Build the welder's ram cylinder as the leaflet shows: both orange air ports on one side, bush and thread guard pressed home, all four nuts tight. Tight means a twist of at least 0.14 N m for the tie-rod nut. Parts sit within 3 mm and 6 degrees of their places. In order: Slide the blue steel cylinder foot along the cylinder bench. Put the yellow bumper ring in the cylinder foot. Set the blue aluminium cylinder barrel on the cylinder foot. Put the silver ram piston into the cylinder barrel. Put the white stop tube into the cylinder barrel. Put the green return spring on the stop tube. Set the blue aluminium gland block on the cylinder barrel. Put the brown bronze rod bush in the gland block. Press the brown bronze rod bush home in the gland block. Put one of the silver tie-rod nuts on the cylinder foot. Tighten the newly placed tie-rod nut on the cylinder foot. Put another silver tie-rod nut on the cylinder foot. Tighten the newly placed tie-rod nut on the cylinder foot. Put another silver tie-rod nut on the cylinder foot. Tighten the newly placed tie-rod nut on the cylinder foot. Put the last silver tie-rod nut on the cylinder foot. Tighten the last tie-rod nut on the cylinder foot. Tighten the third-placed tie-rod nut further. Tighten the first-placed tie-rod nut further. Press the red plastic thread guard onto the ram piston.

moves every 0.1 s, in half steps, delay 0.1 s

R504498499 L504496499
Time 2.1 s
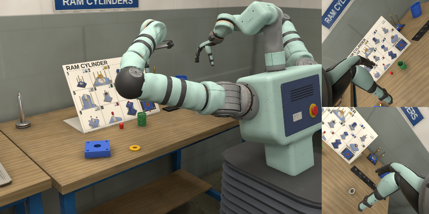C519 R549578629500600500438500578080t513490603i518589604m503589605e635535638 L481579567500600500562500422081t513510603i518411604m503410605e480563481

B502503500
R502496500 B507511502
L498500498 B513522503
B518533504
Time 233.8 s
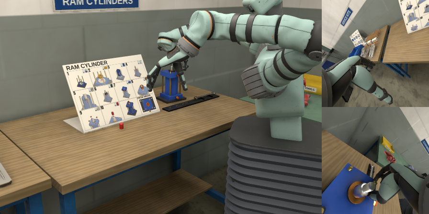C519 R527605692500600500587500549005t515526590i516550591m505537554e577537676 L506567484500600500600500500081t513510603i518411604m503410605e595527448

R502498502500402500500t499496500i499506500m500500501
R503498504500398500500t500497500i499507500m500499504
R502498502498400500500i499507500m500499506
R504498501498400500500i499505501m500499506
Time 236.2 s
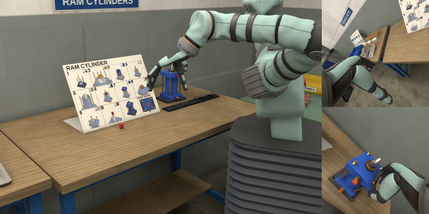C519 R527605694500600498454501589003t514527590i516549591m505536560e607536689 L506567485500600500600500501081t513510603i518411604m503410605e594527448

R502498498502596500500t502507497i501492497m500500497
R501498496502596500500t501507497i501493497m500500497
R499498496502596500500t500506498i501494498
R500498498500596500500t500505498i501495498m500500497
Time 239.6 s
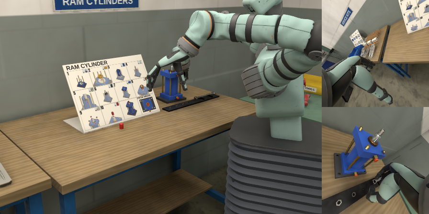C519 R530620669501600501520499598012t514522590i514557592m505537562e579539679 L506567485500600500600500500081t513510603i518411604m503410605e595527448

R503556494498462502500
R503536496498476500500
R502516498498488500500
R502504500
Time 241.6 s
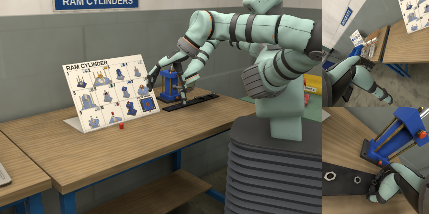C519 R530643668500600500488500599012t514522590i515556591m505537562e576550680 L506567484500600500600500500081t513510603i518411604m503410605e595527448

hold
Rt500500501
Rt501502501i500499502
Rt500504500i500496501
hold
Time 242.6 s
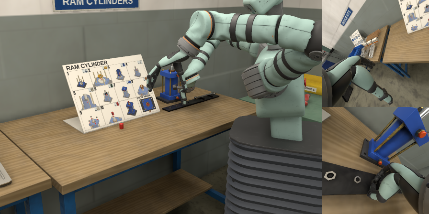C519 R530643668500600500488500599004t514527590i515550591m505537562e576550680 L506567484500600500600500500081t513510603i518411604m503410605e594527448

Rt501502499i501497499m500500499
R502498500t501505497i501495497m500500497
R502492500t501506497i501494497
R502484500t501508497i501493497m500500497
R502476500m500500497
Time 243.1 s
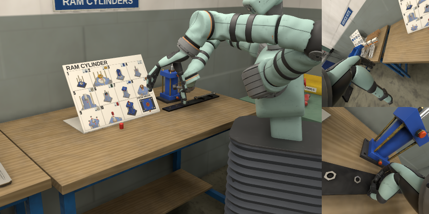C519 R530642668500600500488500599003t515528589i515549590m505537559e576549680 L506567485500600500600500500081t513510603i518411604m503410605e595527448

R502468500
R502462500i502492497m500500497
R502460500
R502462502
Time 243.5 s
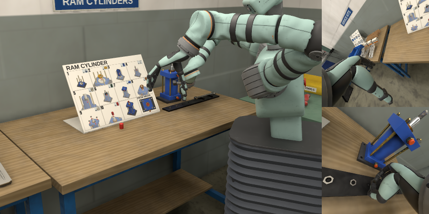C519 R530635668500600500488500599002t515528590i516549591m505537556e579544681 L506567484500600500600500501081t513510603i518411604m503410605e595527448

R502476502i500492496m500500498
R502490500
hold
Rm500501498
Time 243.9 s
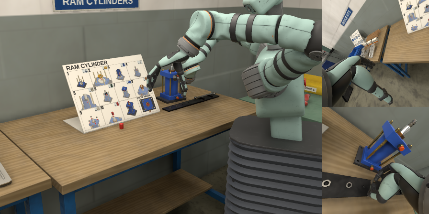C519 R530631668500600500488500599002t515528590i515549592m506537554e580542681 L506567484500600500600500500081t513510603i518411604m503410605e595527448

R504498497
R516498484
R528496468
R542496454e493500495
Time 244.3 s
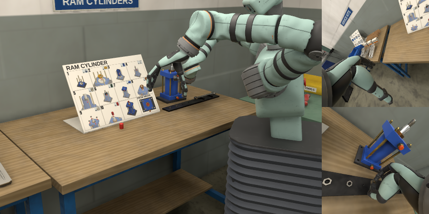C519 R532631665500600500488500599003t515528590i515549592m506538552e579542680 L506567485500600500600500500081t513510603i518411604m503410605e595527448

R549498443e489502493
R546498448
R535498461
R519498479
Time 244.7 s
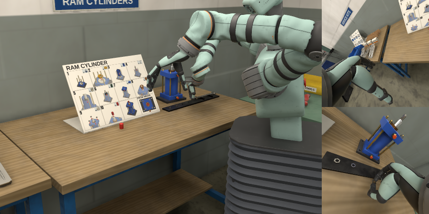C519 R541631654499600500488500599003t515528590i515549592m506538552e577542678 L506567484500600500600500500081t513510603i518411604m503410605e595527449

hold
hold
hold
B501499505
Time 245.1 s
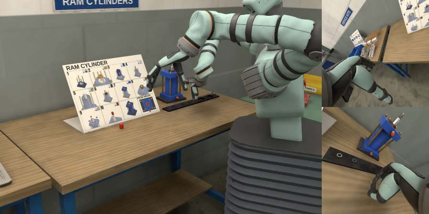C519 R543631652500600500488500599003t515528590i515549592m506538552e577542678 L506567484500600500600500500081t513510603i518411604m503410605e595527449

B504498518
R502498500 B507497535
B509495550
B511494558
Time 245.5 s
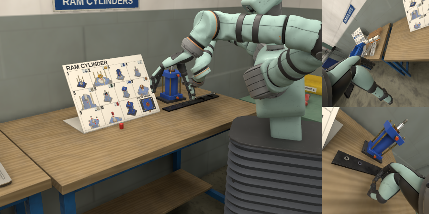C519 R534631648500600500481500598003t515528590i515549592m506538552e563542675 L510567478500600500600500508081t513510603i518411604m503410605e603527449

B511494559
B510495552
B507496539
B504497521
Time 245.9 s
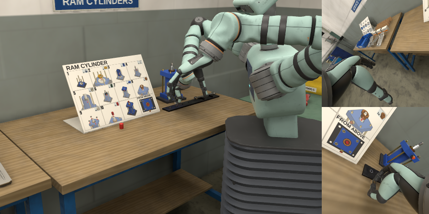C519 R517631636500600500465500594003t515528590i515549592m506538552e542542669 L521567464500600500597500525081t513510603i518411604m503410605e618527451

hold
hold
hold
hold
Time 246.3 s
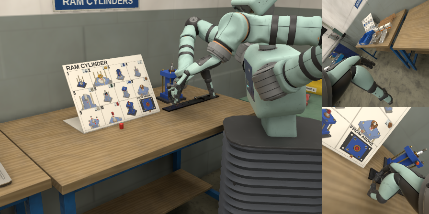C519 R515631635500600500462500593003t515528590i515549592m506538552e541542668 L524567463500600500596500527081t513510603i518411604m503410605e619527451

R500496502
R500484514500496500500
R498468529500492500500
R496450543500488500500t500507497i502492495
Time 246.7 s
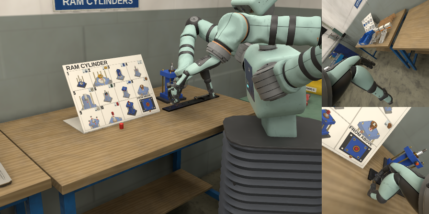C519 R515629637500600500461500592003t515528590i515549592m506538552e544539671 L523567463500600500596500527081t513510603i518411604m503410605e618527451

R493436555500484500500
R491426568500482500500
R488420574500480500500
R488420576502480502500
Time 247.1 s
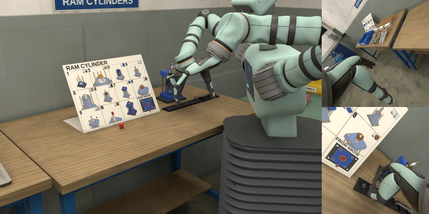C519 R512615650500600499449501586003t514528590i516549591m506538552e564532684 L523567463500600500596500527081t513510603i518411604m503410605e618527451

R488426580502480502500
R484444591500478500500
R483464601502478500500
R484482607502480500500
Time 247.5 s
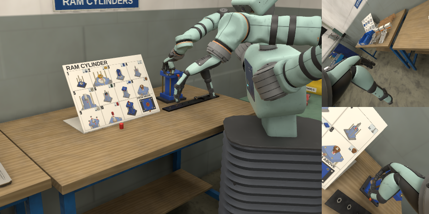C519 R509601669500600499436501577003t514528590i516549591m506538552e585537693 L523567463500600500596500527081t513510603i518411604m503410605e618527451

R482494607502480500500
R484498595502482502500
R488498578502486502500
R491498558502488502500
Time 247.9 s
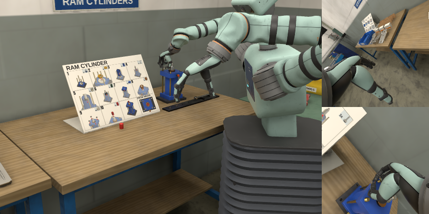C519 R505600691500600499426501567003t514528590i516549591m506538552e593542696 L523567463500600500596500527081t513510603i518411604m503410605e618527451

R495496539500492502500
R498496518
hold
R502496498502500500500
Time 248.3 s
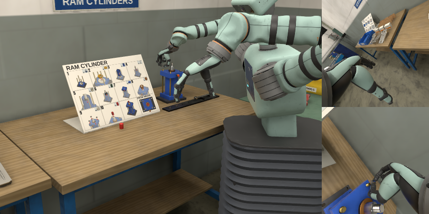C519 R503600698500600499422500563003t514528590i516549591m506538552e595543697 L523567463500600500596500527081t513510603i518411604m503410605e618527451

hold
hold
R502498500
hold
hold
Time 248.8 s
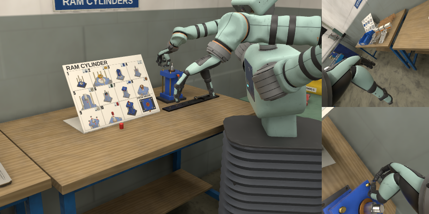C519 R503600698500600500422500563003t514528590i516549591m506538552e594543697 L523567463500600500596500527081t513510603i518411604m503410605e618527451

hold
Rt502507497
hold
hold
hold
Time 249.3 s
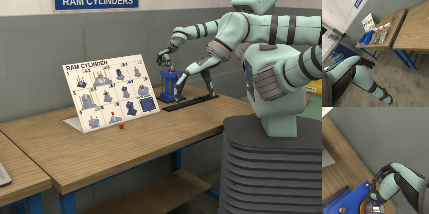C519 R503600698500600500422500563003t515528590i516549591m506538552e594543697 L523567463500600500596500527081t513510603i518411604m503410605e618527451

hold
R500496498
R499496496
hold
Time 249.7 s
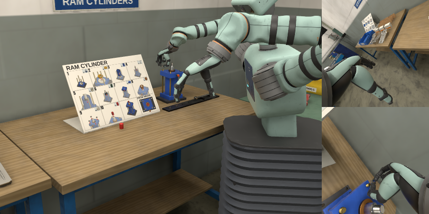C519 R503600698500600500422500563003t515528590i516549591m506538552e594543697 L523567463500600500596500527081t513510603i518411604m503410605e618527451

hold
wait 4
R504500499
R506506501
R506508501500502500500
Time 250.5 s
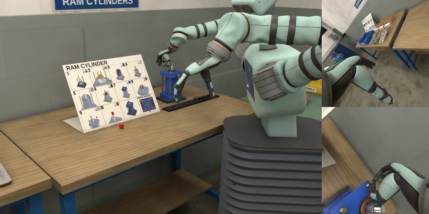C519 R503601698500600500422500563003t515528590i516549591m506538552e594543697 L523567463500600500596500527081t513510603i518411604m503410605e618527451

R504506499
R502504498
R502504498
R502504500
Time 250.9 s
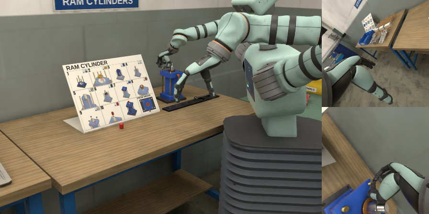C519 R504603698500600500423500564003t515528590i516549591m506538552e594543697 L523567463500600500596500527081t513510603i518411604m503410605e618527451

R502504500
hold
R502500500
hold
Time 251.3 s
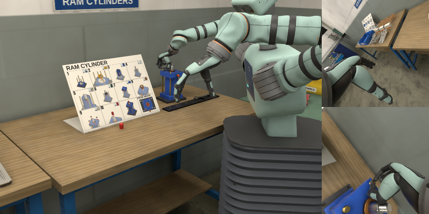C519 R504604698500600500423500564003t515527590i516549591m506538552e594543697 L523567463500600500596500527081t513510603i518411604m503410605e618527451

R504498497
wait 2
R502496498
R502492498
R502488498
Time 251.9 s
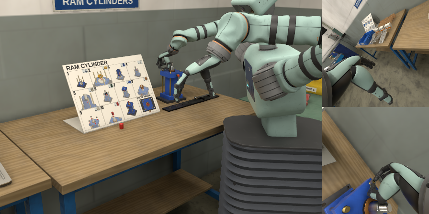C519 R504603698500600500423500564003t515528590i516549591m506538552e594543697 L523567463500600500596500527081t513510603i518411604m503410605e618527451

R502482498
R504480497t501508498i501491495
R504480497
R502488500t500506498i500496500
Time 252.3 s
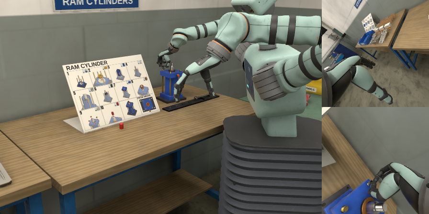C519 R504600698500600500423500564000t516533589i517542588m506538552e595543697 L523567463500600500596500527081t513510603i518411604m503410605e618527451

hold
Rt499502501i500500503m500499510
Rt499502501i500500502
Rt499503501
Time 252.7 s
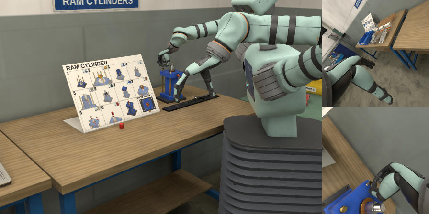C519 R504600698500600500423500564000t515533590i516543591m506536559e594543697 L523567463500600500596500527081t513510603i518411604m503410605e618527451

Rt500502499i500498499
Rt501505497i501495497m500500499
Rt501508495i501492495m500500497
Rt501509495i501492495
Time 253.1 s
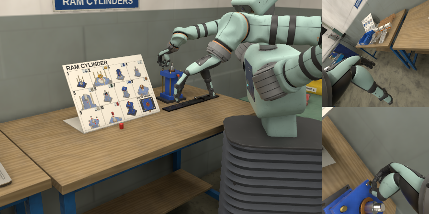C519 R504600698500600500423500564000t515534590i517542591m506537561e595543697 L523567463500600500596500527081t513510603i518411604m503410605e618527451

Rm500500497
Rm500500497
hold
Rm500500497
hold
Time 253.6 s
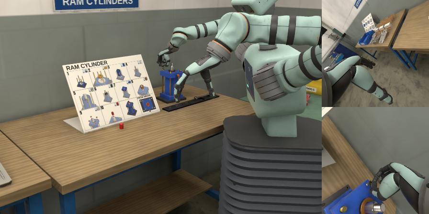C519 R504600698500600500423500564000t514535590i517542591m506537556e595543697 L523567463500600500596500527081t513510603i518411604m503410605e618527451

Rm500500498
Rm500500498
hold
Rm500501498
R502496498t502508496
R501488496500496500500t501503497i500497497m500500501
R501480496500494500500t500494500i498506500m500499506
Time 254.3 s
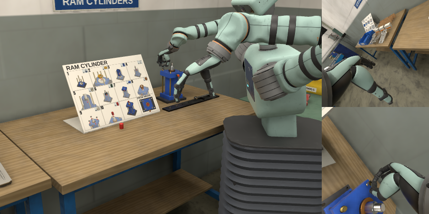C519 R504600698500600500423500563000t514535590i517542591m506538553e595543697 L523567463500600500596500527081t513510603i518411604m503410605e618527451

R502484498500496500500t500488501i498513501m500500507
Rt500488502i498514501m500501506
Rm500500505
Rt500496500i499504500
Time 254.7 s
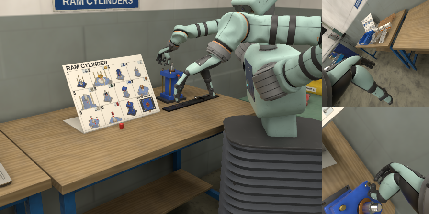C519 R504598697500600500421500561009t514524591i515554591m506538560e595543697 L523567463500600500596500527081t513510603i518411604m503410605e618527451

hold
hold
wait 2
R502510498
R502522498
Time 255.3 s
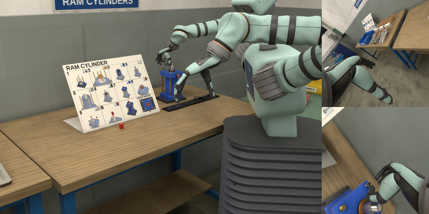C519 R504598697500600500421500561012t514522591i514557591m506537562e595543697 L523567463500600500596500527081t513510603i518411604m503410605e618527451

R502520500
R502514500
R502510500
R502510500
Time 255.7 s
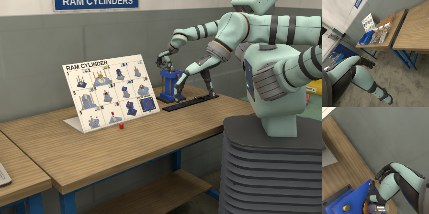C519 R503603697500600500421500561012t514522591i514557591m506537562e594543697 L523567463500600500596500527081t513510603i518411604m503410605e618527451

hold
R502500500
hold
hold
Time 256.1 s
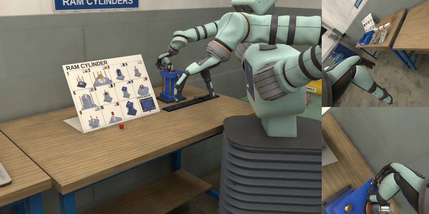C519 R504604697500600500421500561012t514522591i514557591m506537562e594543697 L523567463500600500596500527081t513510603i518411604m503410605e618527451

Rt500503500i500497500
Rt500505500i500495500
hold
R502496500500508502500i500495500
R502496500500536502500t500502500i500497500
R504496497500568500500
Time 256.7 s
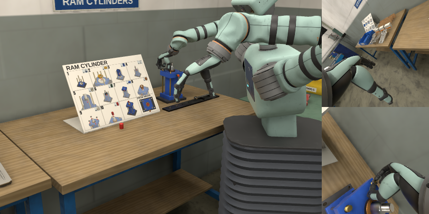C519 R504604697500600500425500566005t514527591i515551592m506537562e592542696 L523567463500600500596500527081t513510603i518411604m503410605e618527451

R502498498500590500500t500498499
R502498498500600500500t501505497i502492496m500500499
R501496496500604500500t502512493i503487492m500500497
R501496496502606498500t502516492i503486491
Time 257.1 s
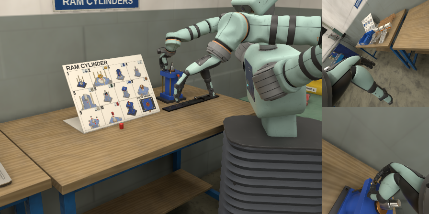C519 R504604697499600499484501599004t514526590i516549591m506537562e576538691 L523567463500600500596500527081t513510603i518411604m503410605e618527451

R501496496502606498500t502513493i502489493m500500497
R501496496502604498500t503512495i502490496m500500497
R502496498500604500500t503508496i501493497
R502496498500604500500t503503499i499497499m500500497
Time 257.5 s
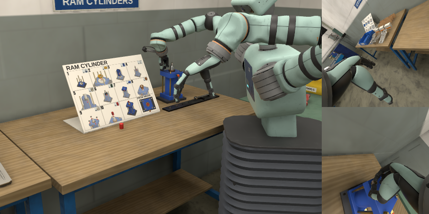C519 R504604697500600500560500580001t513528590i517547591m506537558e559538684 L523567463500600500596500527081t513510603i518411604m503410605e618527451

R500496498500596500500t503502499i499498499
R500498498500582500500t502499501i499501501m500500497
R502498498500548500500t501499500m499500500
Rt501500500i500499500m500500502
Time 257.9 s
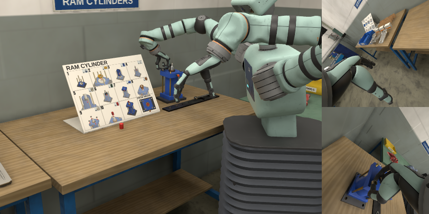C519 R504604696500600500597500526004t514526590i515549592m506537555e551542679 L523567463500600500596500527081t513510603i518411604m503410605e618527451

Rm500500503
Rt500502499i500498499
hold
Rt500501500i500499500m500500499
R502496500500494500500t500499500i500501500
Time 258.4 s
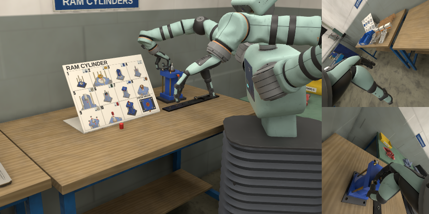C519 R504604696500600500597500524004t515526590i515549592m506537558e551542679 L523567463500600500596500527081t513510603i518411604m503410605e618527451

R502496500500464500500t500498500i500502500
R502498502500432500500t500497500i500503500
R504496501500412500500t500497500i500503500
R504496501500402500500t500496500i500506500m500500501
